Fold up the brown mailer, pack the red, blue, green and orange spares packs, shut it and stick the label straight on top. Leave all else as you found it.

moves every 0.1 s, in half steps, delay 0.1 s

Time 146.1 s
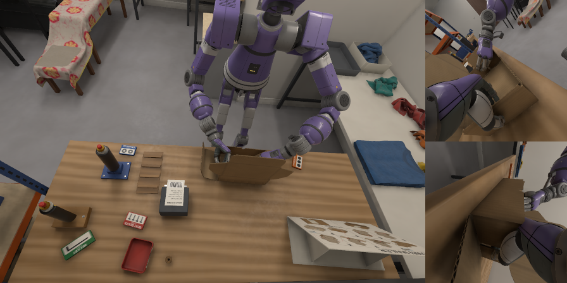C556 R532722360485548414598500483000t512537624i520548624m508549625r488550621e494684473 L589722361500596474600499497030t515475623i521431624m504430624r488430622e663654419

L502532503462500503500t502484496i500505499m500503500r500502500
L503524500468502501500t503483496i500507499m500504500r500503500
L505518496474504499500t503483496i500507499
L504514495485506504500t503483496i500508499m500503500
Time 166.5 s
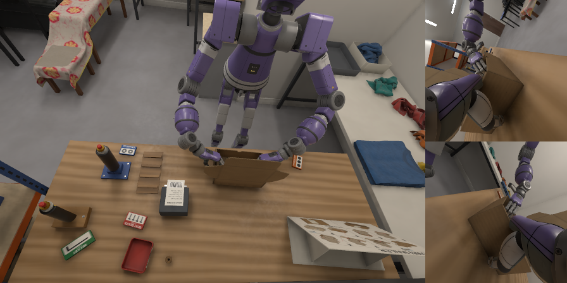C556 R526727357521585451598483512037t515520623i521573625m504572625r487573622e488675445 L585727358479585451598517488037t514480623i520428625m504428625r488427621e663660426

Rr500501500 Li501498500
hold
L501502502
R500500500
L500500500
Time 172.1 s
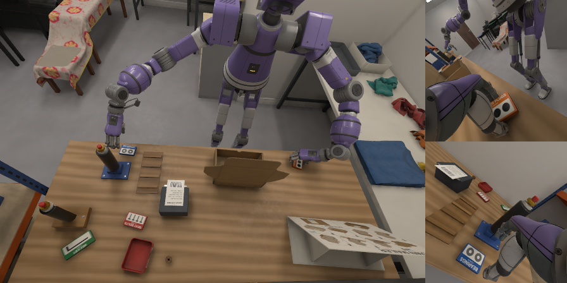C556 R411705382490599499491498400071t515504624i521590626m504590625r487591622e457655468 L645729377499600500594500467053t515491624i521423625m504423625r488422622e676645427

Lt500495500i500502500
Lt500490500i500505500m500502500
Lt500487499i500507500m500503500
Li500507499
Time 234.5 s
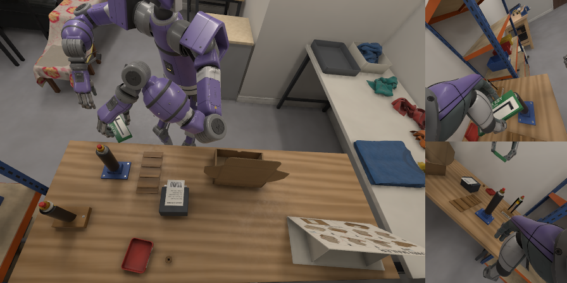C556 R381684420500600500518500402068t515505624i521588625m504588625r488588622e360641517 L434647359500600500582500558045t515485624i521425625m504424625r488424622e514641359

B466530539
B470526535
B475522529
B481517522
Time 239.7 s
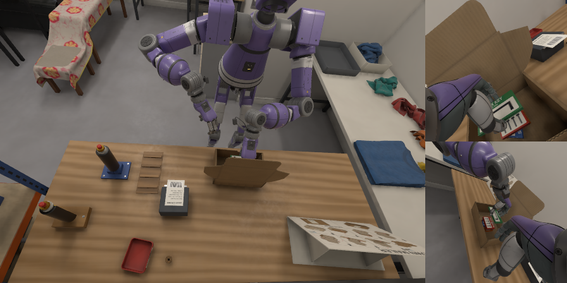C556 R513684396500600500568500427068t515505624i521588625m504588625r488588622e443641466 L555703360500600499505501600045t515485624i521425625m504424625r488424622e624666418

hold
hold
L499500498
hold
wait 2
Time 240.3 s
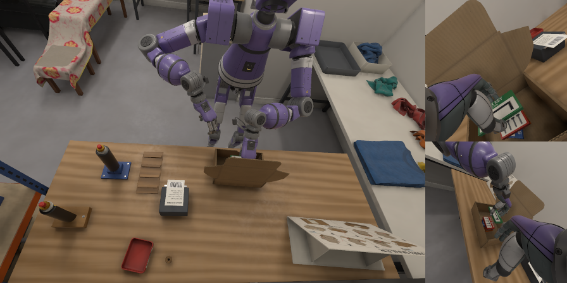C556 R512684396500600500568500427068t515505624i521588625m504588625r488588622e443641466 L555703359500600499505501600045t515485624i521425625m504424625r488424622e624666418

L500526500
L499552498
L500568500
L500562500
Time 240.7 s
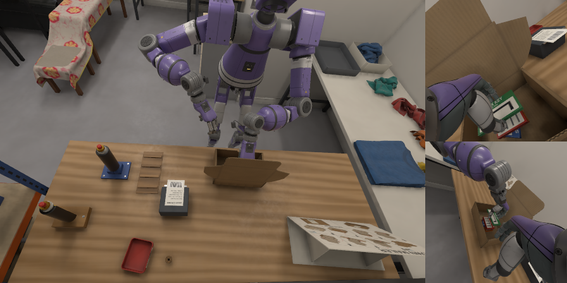C556 R512684396500600500568500427068t515505624i521588625m504588625r488588622e443641466 L555711359500600500505500600045t515485624i521425625m504424625r488424622e623668420

L500550500e499508508
L500534500t499490499i499505499m501502499r499502500
L502516499t500497500i500502500m500501500r500501500
Lt500501500i500499500m500499500r500499500
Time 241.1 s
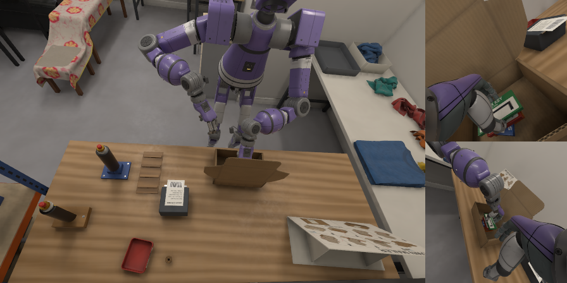C556 R512684396500600500568500427068t515505624i521588625m504588625r488588622e443641466 L555719359500600500505500600046t515485624i521424625m504424625r487424622e623670421

Lt500501500r501498500
Lt500501500i500498500m500498500r500498500
Lt500502500i500498500m500497500r500497500
Lt500505500i500494500m500494500r500493500
Lt500505500i500493500m500494500r500493500
Lt500503500m500495500
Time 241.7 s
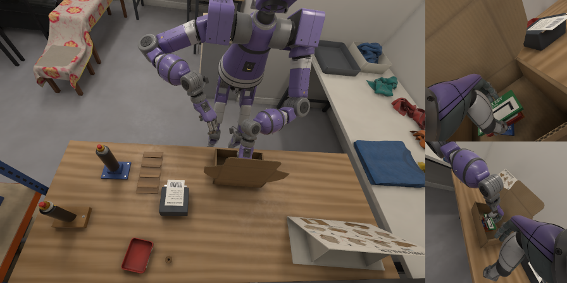C556 R512684396500600500568500427068t515505624i521588625m504588625r488588622e443641466 L555719359500600499505501600056t515490624i521419625m504419625r488418622e623670421

hold
Lr500499500
hold
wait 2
R517476470497510500500t500506500i500495500m500494500r500495500 L504458502t500494500i500506500m500505500r500505500
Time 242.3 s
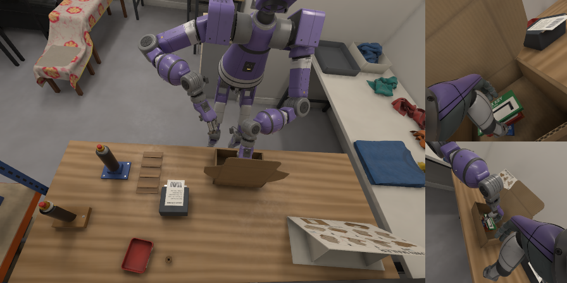C556 R512684396500600500568500427068t515505624i521588625m504588625r488588622e443641466 L555719359500600499505501600062t515492624i521415625m504415625r488415622e623670421

R535450439493522498500t500512500i500489500m500489500r500489500 L511420504498504501500t500489500i500510500m500511500r500510500
R543438428493526498500t500512500i500488500m500488500r500489500 L518430504497516502500t500492500i500504500m500502500r500506500
R545438427493526498500t500506500i500493500m500493500 L526462508497528502500t500499500i500501500m500501500r500501500
R542438429492526499500t500508499i500496499m500498499r500495500 L531482512496536505500t500498500i500503500m500503500r500503500
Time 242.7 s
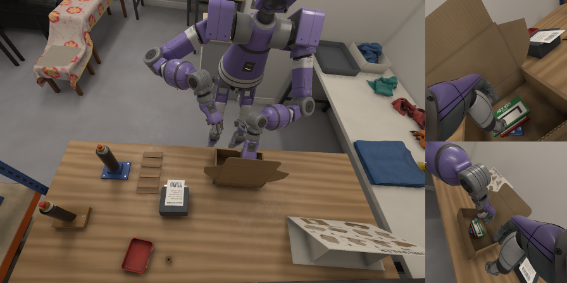C556 R520673382502600496555495417044t515517624i521576626m504576625r488577622e453651450 L558707360498600497515503599047t515483624i521422625m504420625r488422622e630667420

R541436427492526499500t500499500i500498500m500499500r500498500 L534486512496538505500t501490498i500507499
R540436430492526499500t500503500i500497500m500497500r500497500 L535492514496536505500t500499500i500502500m500501500r500502500e570476513
R542434429492526499500t500506499i500496499m500498500 L535494514494536505500t500497500i500502500m500501500r500501500e571472515
R542440429493526498500t502521496i500489498m500495499 L535494514495536506500t499503501i500499501
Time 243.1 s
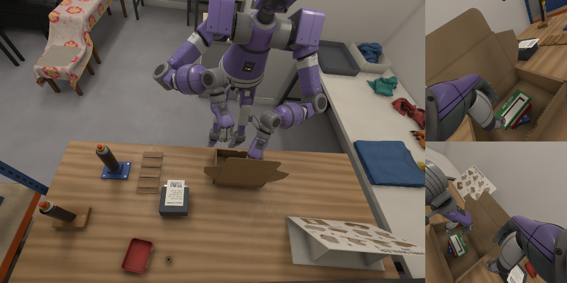C556 R528661368501600490540491409039t515519624i521573625m504574625r488574622e463653435 L564704363494600495538507592039t515479624i521426625m504424625r488425622e642663423

R542446426492526496500t500499500i500501500m500501500 L535494514496536505500t500501500m500502500
R546460421490528497500t500507499i500496500m500497500 L536494511496536505500i500499500
R548476417489530498500t499490502i500505501m500500501 L536494511496536505500
R549496419489532498500 L537494513496536505500
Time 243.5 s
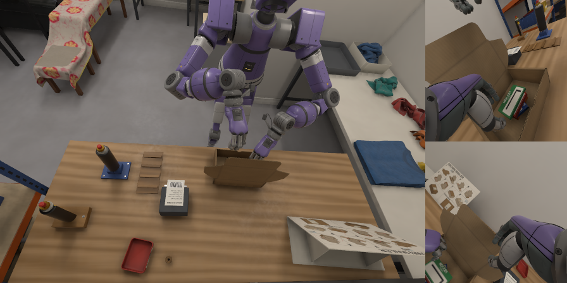C556 R539650350501599484518484403026t515528623i521568625m504571625r488573622e482648416 L573703366489599494563512576040t515481624i521426625m504426625r488425622e657655427

R544516425490530497500t500498502i500500501m500499501r500496500 L537492513495536506500
R530554450493518498500t500504500i500496500m500495500r500494500 L535494514495536506500
R513580478t500505500r500494500 L535494514495536504500
R501562494t500505500i500495500m500495500r500494500 L534494512495536504500
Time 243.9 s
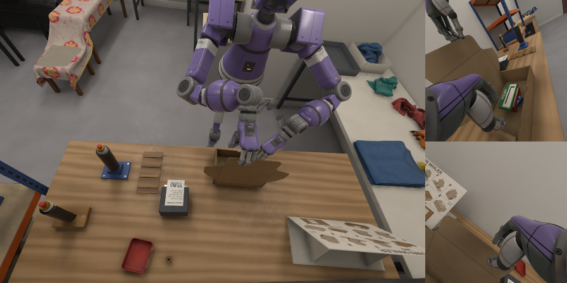C556 R546659339499598480504480402026t515527624i521568625m504568625r488567622e491652413 L580702369483598493581518556040t515481624i521426625m504426625r488425622e666647429

R497524500498500501500t500504500i500496500m500495500r500494500 L536492511496536505500
R500504500t500504500i500496500m500495500r500494500 L538494511496536505500
Rt500504500i500495500m500495500r500494500 L538496514495538506500
Rt500504500m500495500r500494500 L532500513495538506500
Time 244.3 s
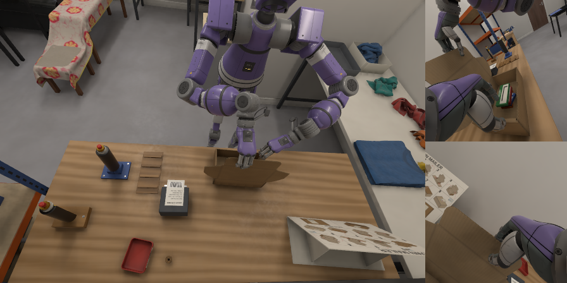C556 R545662338499598479504479402015t515532624i521562625m504562625r488560622e491653415 L588700371478597495592522533040t515481624i521426625m504426625r488425622e670643432

Rt500504500i500495500m500495500r500494500 L528508511495536504500
Rt500505500i500495500m500495500r500494499 L522532509495528504500
Rt500505500i500495500m500495500r500495499 L516556505497518502500e487524500
Rt499505500i500495500m500495500 L510554503
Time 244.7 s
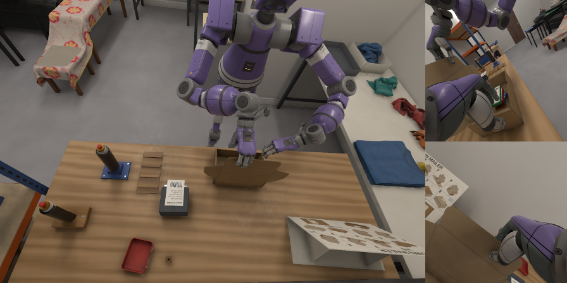C556 R545663338499598479504479402004t516537625i521556625m504556625r488553621e491653415 L593707373474597496596526513040t515481624i521426625m504426625r488425622e669647433

Rt499505500i500495500m500495500r499500500 L503532500500502500500
Rt500506498i500497499m500499499r500499500 L500520500
Rt502518492i499491495m500496497r500497499 L498518501
Rt504529485i499485492m500493495r501495498 L500514500
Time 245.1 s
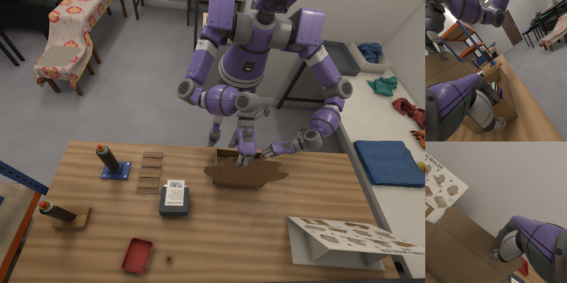C556 R545663339499598479504479402000t515540624i521554625m504553625r487552622e491653414 L593711373474596496596527512040t515481624i521426625m504427624r488425622e668649433

Rt504531483i499482491m500491495r501494498
Rt504530485 Lm500499502
Rr501494497
Lm499499503
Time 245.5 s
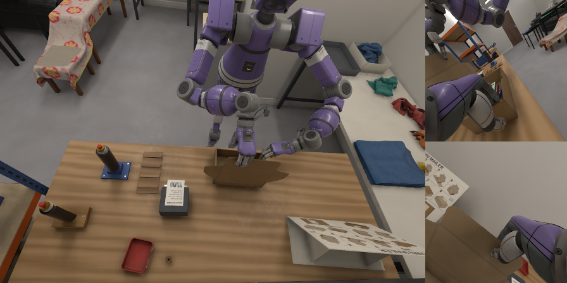C556 R545663339499598479504479402000t515541624i517553624m503553625r487552622e491653415 L593711373473596496595527512040t515481624i521426625m505426624r488425622e667649433

Rr501494497 Lm499499503
hold
Lm499498503
R498496497
hold
R499496496
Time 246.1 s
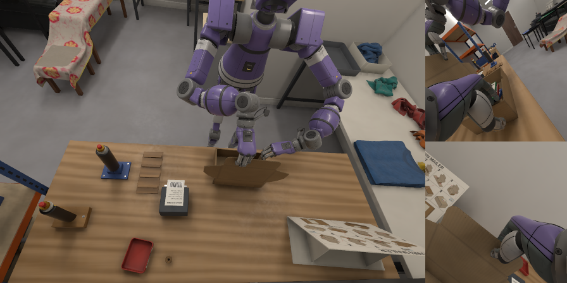C556 R545663339499598479504479402000t515541624i517553624m503552624r487552621e491653415 L593711373473596496595528512040t515481624i521425625m504426625r488425622e668649433

Rt504530485i503482492
Lm499497502
hold
R499498506493500500500
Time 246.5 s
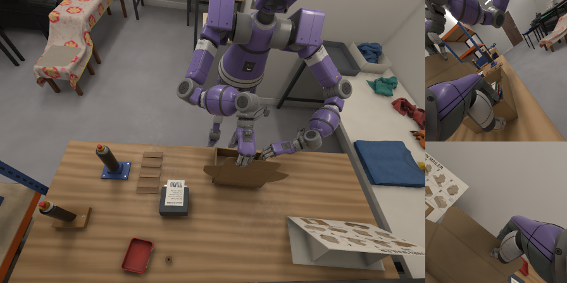C556 R545662338499598479504479402000t515541624i520553625m503552624r487551621e491653414 L593711373473596496595528512040t515481624i521425625m504426625r488425622e668649433

R500502520478500501500e477516522
R501504532468502501500
R503504538463500500500
R503506538463500500500t502529485i500483492
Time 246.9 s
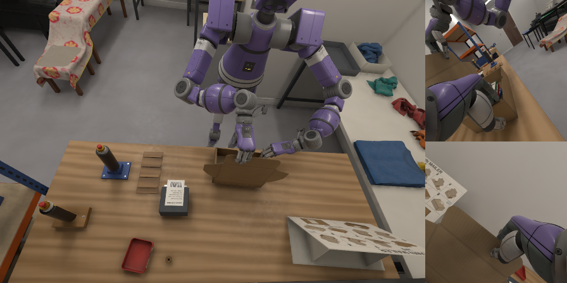C556 R545663342498594467504467406000t515541624i520553625m503552624r487552621e487656419 L593711373473596496595528512040t515481624i521425625m504426625r488425622e667649433

R502508536464500502500 Lm499497503
R501508532464502502500 Lm499497503
R502510526461502501500i503481491
R502510519461500501500e485526544
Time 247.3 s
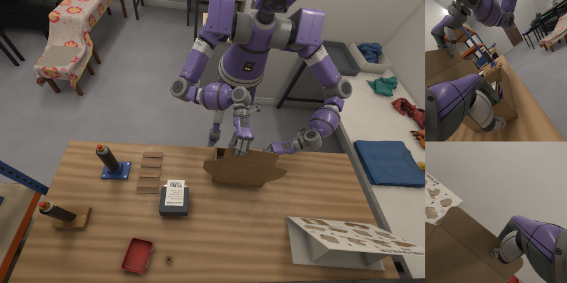C556 R545664349497580440504440420000t514541624i517553625m503553625r487552622e481666431 L593711373473596496595528512040t515481624i521425625m504426625r488425622e667649433

R502510516464500502500
R501514514464500502500i500482492m502492496
R502518516461500501500 Lm500496502
R502520516461500501500
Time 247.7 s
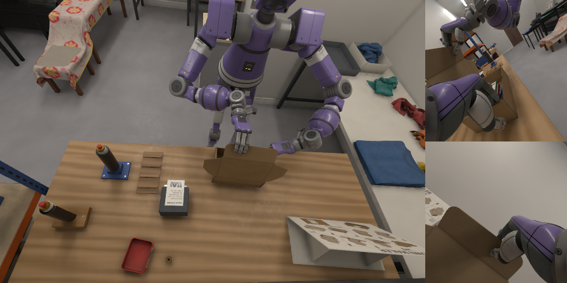C556 R546665353497561421505421438000t514541624i517554625m504553625r487552622e479671440 L593711373473596496595528512040t515481624i521425625m504426626r488425622e667649433

R501522514461502501500i503480491r501493497e502522536
R501528514461502501500e504518529
R500534513461500501500
R501542512461500501500t502528486i500482491r502492496
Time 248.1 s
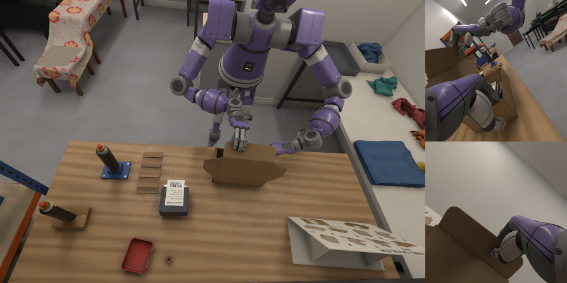C556 R546668356496537407506407463000t515541623i520554625m505553625r487552622e480675447 L593711373473596496595528512041t515481624i521425625m504425626r488425622e667649433

R502550506464500502500
R501550504472500499500t501515494i500490496m500495498r501495498 Lm499497501
R502538503486502495500t500501500i501499500m500499500r499500500 Lm499498501
R502528503497502490500t500499500i501501500m500501500r499502501
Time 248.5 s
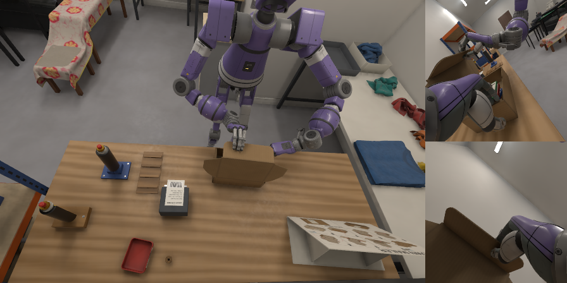C556 R546674359496514401507401486000t514541624i520554625m505553625r487552621e484678449 L593711373473596496595528512041t515481624i521425625m504425625r488425622e667649433

R501524504502502489500i501502500m500502500r500503500 Lm499498502
R500524503503502490500t501499499i500501499m500501499r500502500
R500524500t500498499i500501499m500501499r500502499
R499526498503502498500t500492500i500506499m500506499r501508499
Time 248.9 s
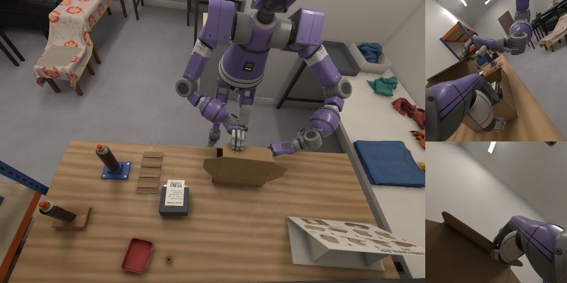C556 R546678360496513401500401487004t515540623i520558625m505558626r486557623e486679450 L593711373473596496595527512041t515481624i521425625m504425625r488425622e667649433

R499526498504502499500t500486501i500513500m500512499r501511499 Lm500498503
R499526498507500500500t501485501i501515499m500514498r501513499
R499526498i501512499m500511498r502512498
R498528497510502500500m500506499r502509498
